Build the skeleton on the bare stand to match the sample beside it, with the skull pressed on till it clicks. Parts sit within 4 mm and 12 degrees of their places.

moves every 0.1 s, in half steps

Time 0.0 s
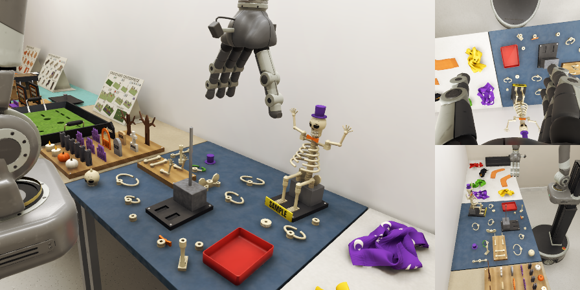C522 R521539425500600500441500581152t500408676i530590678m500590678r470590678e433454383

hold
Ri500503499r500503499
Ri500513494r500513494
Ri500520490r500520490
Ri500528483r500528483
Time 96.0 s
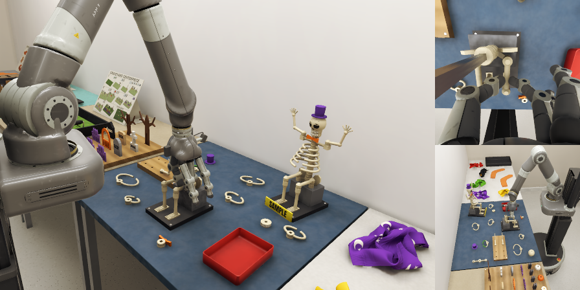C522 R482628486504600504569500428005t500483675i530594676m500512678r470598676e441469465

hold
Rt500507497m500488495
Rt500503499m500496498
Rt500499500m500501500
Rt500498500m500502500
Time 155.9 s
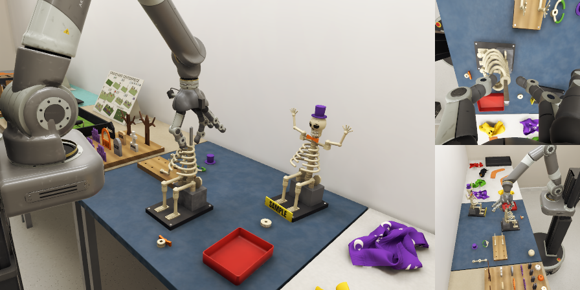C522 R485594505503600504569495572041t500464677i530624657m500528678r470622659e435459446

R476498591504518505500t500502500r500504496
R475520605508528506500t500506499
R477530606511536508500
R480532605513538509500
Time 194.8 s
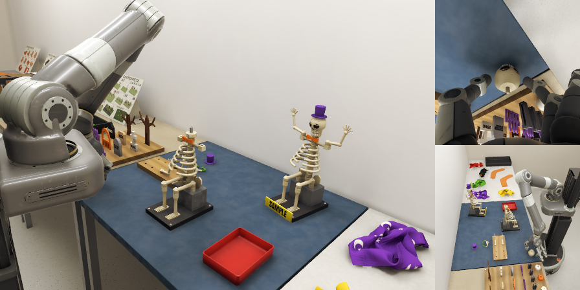C522 R388647533496596526400495501062t500456676i530624657m500541678r470622660e451505495

Rt500512500m500488500
Rt500502500m500497499
Rt500511497i500496503m500481494r500501499
Rt500522493i500493506m500465487r500497502
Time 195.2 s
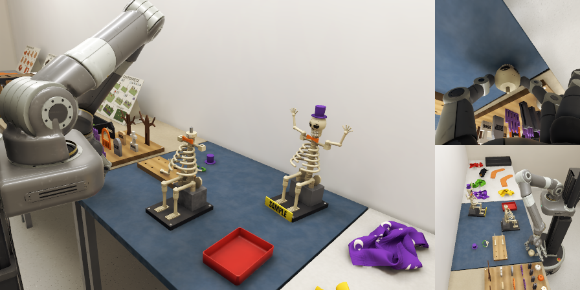C522 R388647533496596526400495501050t500462676i530623658m500535678r470621660e451504495

Rt500528491i500493506m500458483r500493505
R503496499i500492506r500493506
R508478498t500529491i500492506m500457483r500496503
R520458493t500529490i500492506r500498501
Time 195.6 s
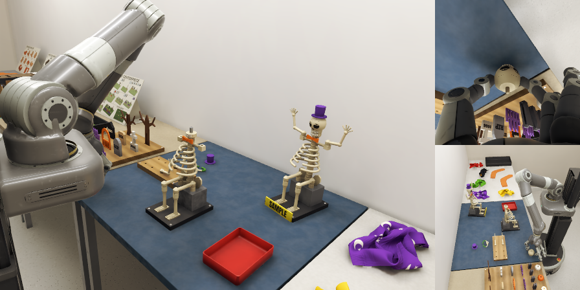C522 R389645533496596526400495501048t500463675i530614666m500534677r470611668e451503494

R545442483i500492505m500458483r500498501
R571434477500502500500i500492505r500496502
R585430473500506500500i500494504r500494503
R589430470500510500500i500493504r500494504
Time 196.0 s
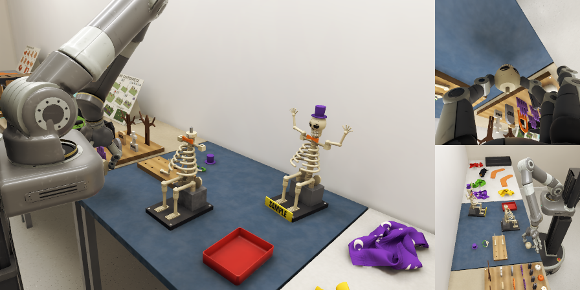C522 R402631528496596527400495503048t500463675i530605672m500534677r470606671e457487477

R589430470500512500500i500495502r500493504e522428391
R589430470498516499500i500498501e516436390
R580436473497516501500i500497501r500498501e502444399
R572442475499512502500i500496502r500499500e490450408
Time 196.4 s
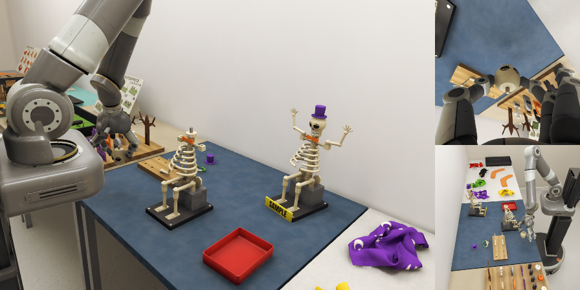C522 R421616521499596527401495513048t500463675i530600674m500534677r470600675e460472453

R568446480500512500500e494462415
R562450481498512499500i500497501r500498501e502476420
R561452480498512499500r500497501e507484424
R560452482500512500500
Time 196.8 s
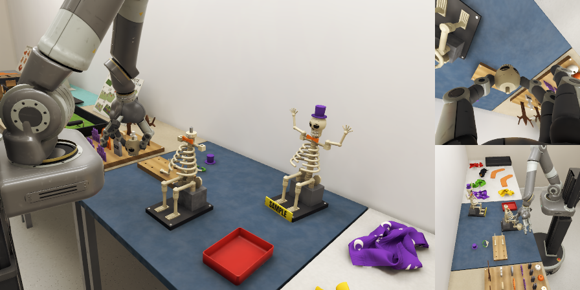C522 R434606517501596527402495521048t500463675i530596676m500534677r470599675e459465435

R561450483500512500500
R561450483500510500500i500499500r500498501
R564448482498510499500
R569444482498512499500
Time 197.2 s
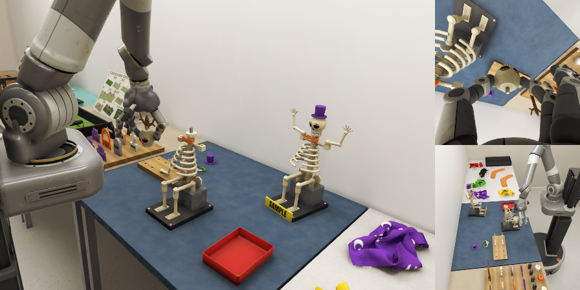C522 R449593512503596527405495530048t500463675i530594676m500534677r470595676e460464418

R571440482500514500500
R579434479500516500500
R587428477500516500500e493506433
R589426478500516500500
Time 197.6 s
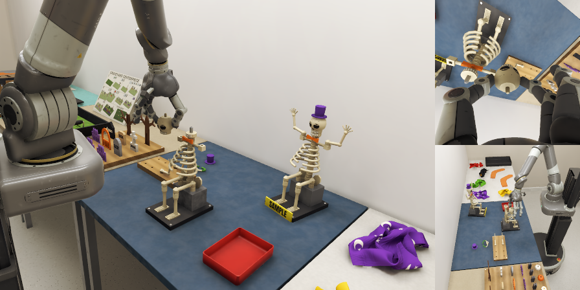C522 R464580508506596527408495539048t500463675i530594676m500534677r470594677e459465402

R587428478498516499500
R581444480498512499500
R570466483500508500500
R542500489
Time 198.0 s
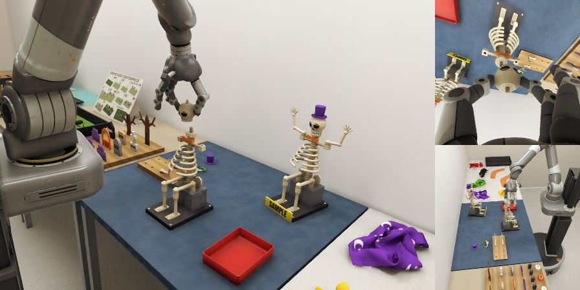C522 R482567503508596526412495547048t500463675i530594676m500534677r470594677e459467393

R515524497
R502520501
hold
R499500497
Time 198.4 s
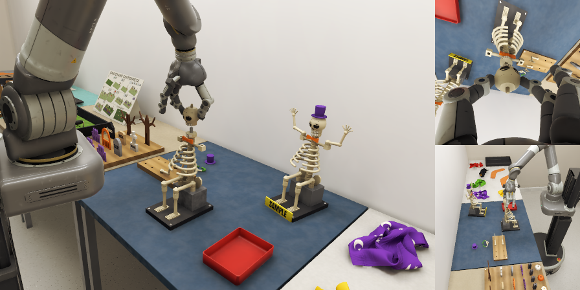C522 R486570502508596526413495548048t500463675i530594676m500534677r470594677e460468394

hold
R500500500498500499500
R500504500497502496500
R500508500498504495500
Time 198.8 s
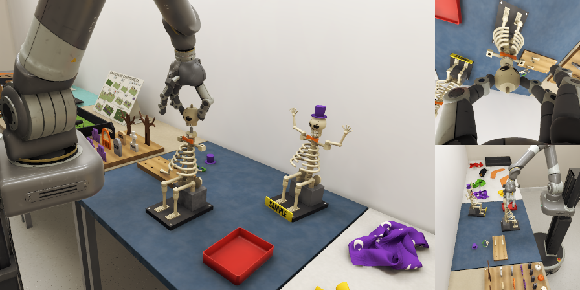C522 R486570502510596525413496549048t500463675i530594676m500534677r470594677e459467395

R498508499
R500506500499500497500
R501506498
R500506500
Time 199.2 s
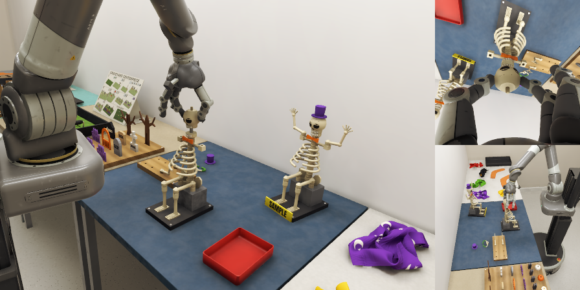C522 R486572501512596524413499550048t500463675i530594676m500534677r470594677e458466396

R500508500
R500508500
R501508498
R501508498
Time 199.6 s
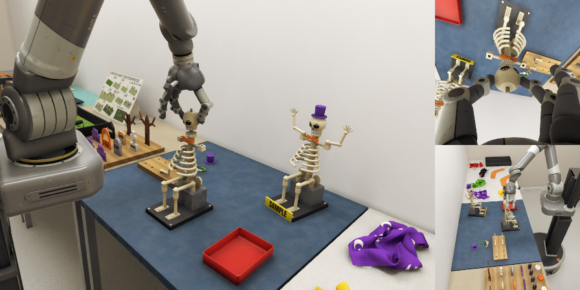C522 R486574502512596524413498550048t500463675i530594676m500534677r470594677e459466397

hold
hold
R501500498
hold
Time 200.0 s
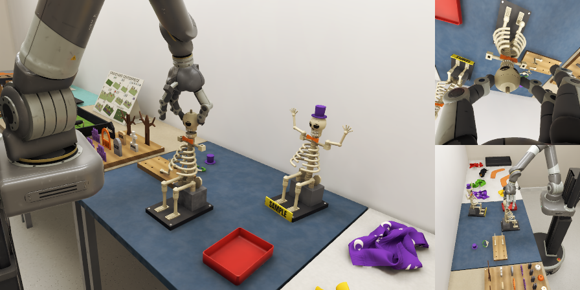C522 R486574502512596524413498550048t500463675i530594676m500534677r470594677e459466397

hold
R501504498
R501508498
R501510498
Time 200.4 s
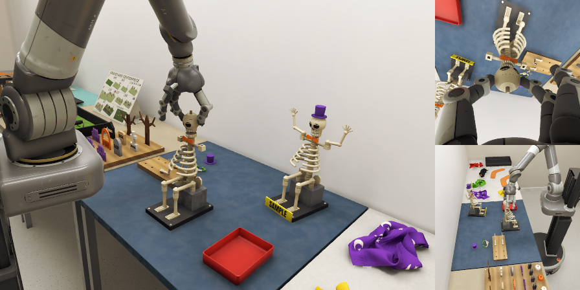C522 R486575502512596524413498550048t500463675i530594676m500534677r470594677e459466397

R501510498
R501510498500500500500
R501512498
R501516498
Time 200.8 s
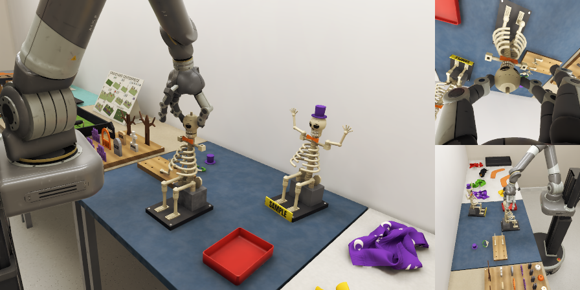C522 R486576502512596525413498550048t500463675i530594676m500534677r470594677e460466398

R499520497
hold
hold
R499512497
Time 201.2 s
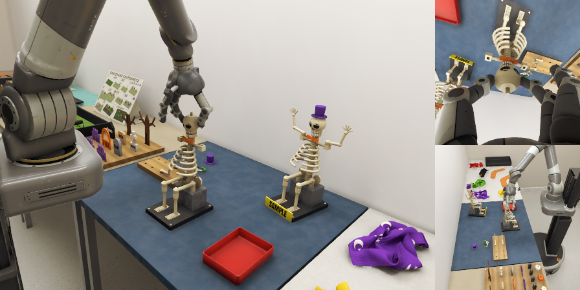C522 R486577502512596525413498550048t500463675i530594676m500534677r470594677e460466398

R499506497
R499500497
R499496497
R499494497
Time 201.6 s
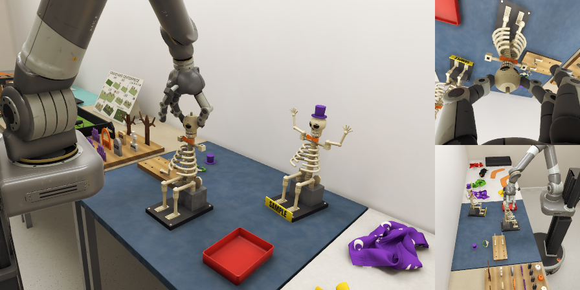C522 R486576502511596525413498550048t500463675i530594676m500534677r470594677e460467398

hold
hold
R499498497500500500500
hold
hold
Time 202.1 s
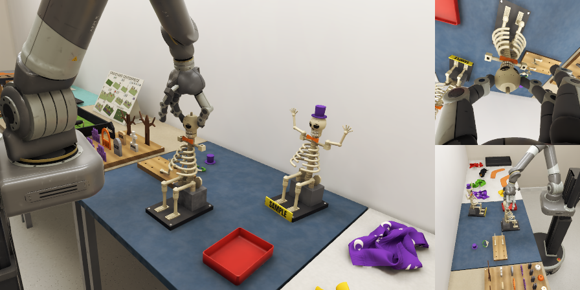C522 R486576502511596525413497550048t500463675i530594676m500534677r470594677e460467397

hold
R498498499500500500500
hold
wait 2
R500500500500500500500
